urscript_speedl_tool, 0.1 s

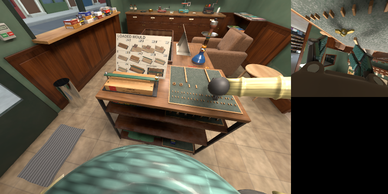R 488 419 480, 63 49 60, -69 0 72, 76. Camera 492, 0 74 67, 100 0 0

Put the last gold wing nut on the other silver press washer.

speedl(in_tool([0.021, 0.000, 0.010, 0.00, 0.00, 0.00]), a=5)
rq_move(81)
